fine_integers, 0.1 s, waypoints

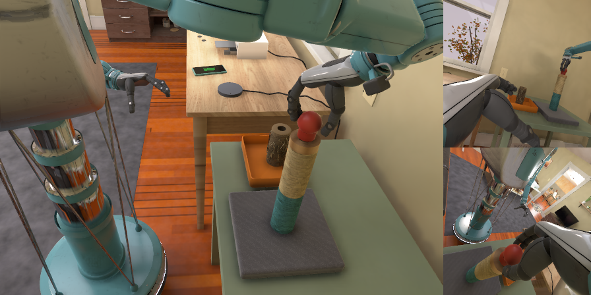R 439 -427 346, 0 1 -100, -26 96 0, 48, tips 15 15 124, 21 78 126, 4 78 125. L 273 66 156, 5 -93 -36, -93 9 -36, 96, tips 15 12 123, 21 -106 124, 4 -106 125. Base. Camera 57 -758 674, 39 66 -64, 88 -48 4
43864,-42746,34613,-4192,31081,72,4805,1542,1484,12427,2102,7813,12559,373,7765,12521,27313,6590,15604,12609,-17932,12665,9600,1514,1194,12311,2122,-10562,12426,405,-10615,12531,0,0,0

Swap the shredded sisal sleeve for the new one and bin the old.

43757,-42730,34584,-14333,27960,-20,4769,1570,1461,12448,2101,7728,12558,373,7740,12520,27323,6598,15611,12599,-17927,12671,9600,1514,1192,12312,2123,-10561,12426,405,-10614,12531,-21,13,0
